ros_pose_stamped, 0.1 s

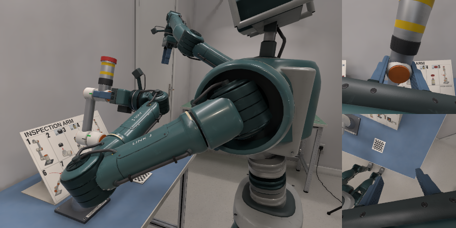R 521 -346 1340, 13 11 -99, 64 -77 0, 70. L 509 108 1225, 100 10 1, 10 -96 -28, 42. Base. Camera -10 632 1348, 43 -87 -25, -89 -45 4
right_pose: {position: {x: 0.5207, y: -0.3465, z: 1.3404}, orientation: {x: -0.937, y: -0.338, z: -0.082, w: 0.028}}
right_gripper: {position: 0.0696}
left_pose: {position: {x: 0.5090, y: 0.1075, z: 1.2247}, orientation: {x: -0.699, y: 0.065, z: -0.699, w: 0.134}}
left_gripper: {position: 0.0418}
base: {forward: 0.0000, left: 0.0000, turn_left: 0.000}

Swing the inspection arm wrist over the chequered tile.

right_pose: {position: {x: 0.5217, y: -0.3482, z: 1.3394}, orientation: {x: -0.937, y: -0.338, z: -0.081, w: 0.030}}
left_pose: {position: {x: 0.5134, y: 0.0733, z: 1.2187}, orientation: {x: -0.691, y: 0.137, z: -0.687, w: 0.180}}
left_gripper: {position: 0.0284}
base: {forward: 0.0002, left: 0.0000, turn_left: 0.000}
